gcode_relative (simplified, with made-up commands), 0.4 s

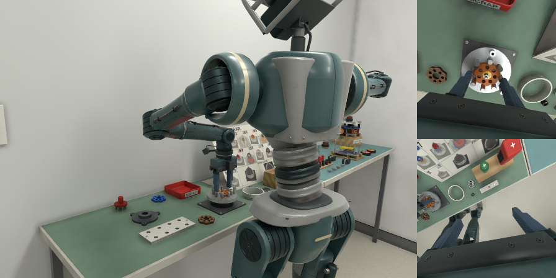R 337 -329 325, -1 0 -100, 1 -100 0, 110. L 366 11 78, 0 1 -100, 26 -97 -1, 64. Base. Camera -599 629 503, 85 -48 -20, -49 -87 2

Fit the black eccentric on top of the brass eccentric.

T1 G91 G1 X1.7 Y13.2 Z-42.8 A0.0 B0.0 C-0.5 S66.5
T2 G91 G1 X-1.3 Y20.6 Z40.7 A0.0 B0.0 C-3.9 S63.5
